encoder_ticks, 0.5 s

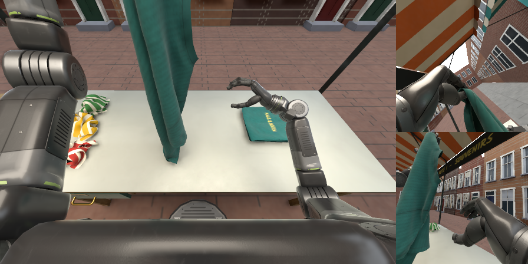R joints 20 28 -4 100 110 -54 -32, 483 -136 1127, 14 90 -42, 59 26 76, 55, tips 15 12 124, 21 82 126, 4 82 125, -12 82 122, -27 84 109. L joints 94 16 -12 55 128 -90 -32, 432 103 1551, -23 -85 -47, 13 45 -88, 0, tips 15 -38 125, 22 -51 126, 3 -50 125, -12 -47 122, -28 -49 109. Torso joints 383. Base. Head 0 54. Camera 66 -1 1465, 59 0 -81, 0 -100 0
2279,2370,2004,3187,3302,1437,1685,55,15,12,124,21,82,126,4,82,125,-12,82,122,-27,84,109,3120,2229,1908,2677,3502,1027,1689,0,15,-38,125,22,-51,126,3,-50,125,-12,-47,122,-28,-49,109,383,0,0,2048,2047,2662

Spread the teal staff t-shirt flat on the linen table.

2336,2397,1916,3146,3274,1470,1918,55,15,11,124,21,82,126,4,82,125,-12,82,122,-27,84,109,3124,2229,1908,2674,3502,1026,1690,0,19,-71,108,19,-31,117,5,-41,120,-12,-47,122,-28,-49,109,381,0,0,2048,2047,2662
